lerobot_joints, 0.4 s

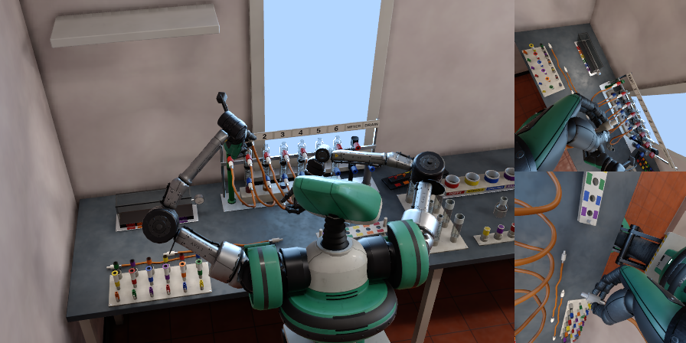R joints 124 34 -100 104 -48 68 1, 444 55 231, 13 86 -50, -54 -36 -76, 9, tips 15 32 124, 25 57 126, 7 56 125, -10 43 56, -22 42 51. L joints 152 60 -84 108 -72 97 -27, 452 173 505, 51 -72 -48, -29 -67 69, 10, tips 16 -33 125, 24 -58 126, 6 -58 125, -10 -43 56, -22 -42 51. Torso joints 173. Base. Camera -981 375 1520, 78 -12 -62, -17 -99 -2
{"right_j1.pos": 124.2, "right_j2.pos": 34.5, "right_j3.pos": -99.8, "right_j4.pos": 104.1, "right_j5.pos": -47.6, "right_j6.pos": 68.0, "right_j7.pos": 0.9, "right_grip.pos": 10, "right_thumb_x.pos": 15.2, "right_thumb_y.pos": 32.4, "right_thumb_z.pos": 124.0, "right_index_x.pos": 24.5, "right_index_y.pos": 56.6, "right_index_z.pos": 125.6, "right_middle_x.pos": 7.0, "right_middle_y.pos": 56.4, "right_middle_z.pos": 124.7, "right_ring_x.pos": -10.1, "right_ring_y.pos": 42.7, "right_ring_z.pos": 55.6, "right_little_x.pos": -22.0, "right_little_y.pos": 41.6, "right_little_z.pos": 50.7, "left_j1.pos": 151.9, "left_j2.pos": 60.2, "left_j3.pos": -83.6, "left_j4.pos": 107.6, "left_j5.pos": -71.5, "left_j6.pos": 97.4, "left_j7.pos": -27.0, "left_grip.pos": 11, "left_thumb_x.pos": 15.6, "left_thumb_y.pos": -33.3, "left_thumb_z.pos": 124.6, "left_index_x.pos": 24.5, "left_index_y.pos": -58.4, "left_index_z.pos": 125.6, "left_middle_x.pos": 6.5, "left_middle_y.pos": -58.4, "left_middle_z.pos": 124.9, "left_ring_x.pos": -9.8, "left_ring_y.pos": -43.1, "left_ring_z.pos": 56.0, "left_little_x.pos": -21.8, "left_little_y.pos": -41.6, "left_little_z.pos": 50.7, "t1.pos": 173.1, "forward.pos": 0.0, "left.pos": 0.0, "turn_left.pos": 0.0}

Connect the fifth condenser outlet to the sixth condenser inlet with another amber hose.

{"right_j1.pos": 131.5, "right_j2.pos": 31.8, "right_j3.pos": -102.7, "right_j4.pos": 103.9, "right_j5.pos": -56.0, "right_j6.pos": 72.8, "right_j7.pos": -3.4, "right_grip.pos": 0, "right_thumb_x.pos": 17.3, "right_thumb_y.pos": 52.5, "right_thumb_z.pos": 117.0, "right_index_x.pos": 21.5, "right_index_y.pos": 44.1, "right_index_z.pos": 120.8, "right_middle_x.pos": 6.1, "right_middle_y.pos": 48.6, "right_middle_z.pos": 120.9, "right_ring_x.pos": -10.6, "right_ring_y.pos": 42.2, "right_ring_z.pos": 56.0, "right_little_x.pos": -21.6, "right_little_y.pos": 41.6, "right_little_z.pos": 50.7, "left_j1.pos": 150.9, "left_j2.pos": 52.8, "left_j3.pos": -86.9, "left_j4.pos": 106.2, "left_j5.pos": -71.7, "left_j6.pos": 103.2, "left_j7.pos": -23.1, "left_grip.pos": 1, "left_thumb_x.pos": 17.9, "left_thumb_y.pos": -47.6, "left_thumb_z.pos": 120.4, "left_index_x.pos": 22.8, "left_index_y.pos": -51.4, "left_index_z.pos": 123.3, "left_middle_x.pos": 5.7, "left_middle_y.pos": -51.3, "left_middle_z.pos": 121.8, "left_ring_x.pos": -9.9, "left_ring_y.pos": -43.3, "left_ring_z.pos": 56.0, "left_little_x.pos": -21.4, "left_little_y.pos": -41.7, "left_little_z.pos": 50.6, "t1.pos": 173.9, "forward.pos": 0.0, "left.pos": 0.0, "turn_left.pos": 0.0}
